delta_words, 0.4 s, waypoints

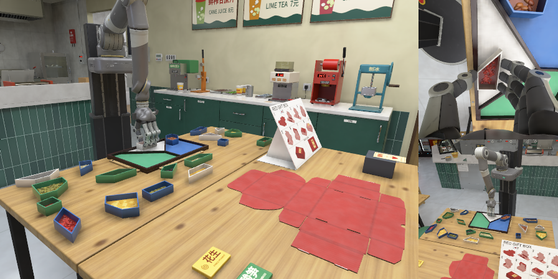R -321 398 1315, 4 100 -2, 80 -4 -59, 45, tips 0 -35 176, 30 33 178, 0 33 178, -30 33 178. Base. Camera 448, 1 28 96, 100 -2 0

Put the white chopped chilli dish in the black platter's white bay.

R right 0 open 11t500495500i500505500m500505500r500505500 B500500500
